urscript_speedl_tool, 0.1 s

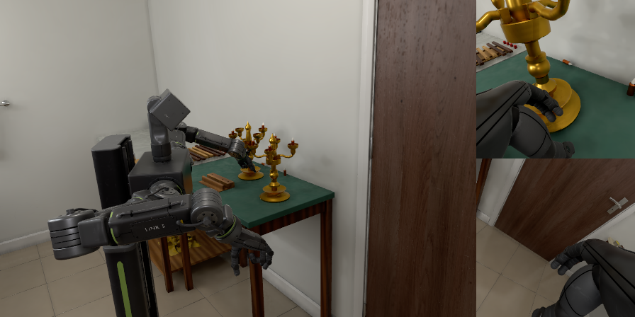R -2 502 772, 0 100 0, 92 0 39, 55, tips 13 5 105, 20 73 106, 5 73 105, -8 34 55, -17 33 50. L 39 619 1825, 48 87 9, 18 0 -98, 34, tips 12 -16 104, 20 -63 105, 6 -63 105, -8 -34 56, -18 -33 50. Base. Camera 695, -2 29 96, 100 6 0

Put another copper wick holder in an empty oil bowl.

speedl(in_tool([0.000, 0.000, 0.000, 0.00, 0.00, 0.00]), a=5) # right
rq_move(81) # right
set_thumb([0.000, 0.000, 0.000]) # right
set_index([0.000, 0.000, 0.000]) # right
set_middle([0.000, 0.000, 0.000]) # right
set_ring([0.000, 0.000, 0.000]) # right
set_little([0.000, 0.000, 0.000]) # right
speedl(in_tool([0.050, -0.010, 0.037, 0.00, 0.00, 0.00]), a=5) # left
rq_move(147) # left
set_thumb([0.000, 0.000, 0.000]) # left
set_index([0.000, 0.000, 0.000]) # left
set_middle([0.000, 0.000, 0.000]) # left
set_ring([0.000, 0.000, 0.000]) # left
set_little([0.000, 0.000, 0.000]) # left
set_base([0.000, 0.000, 0.00])
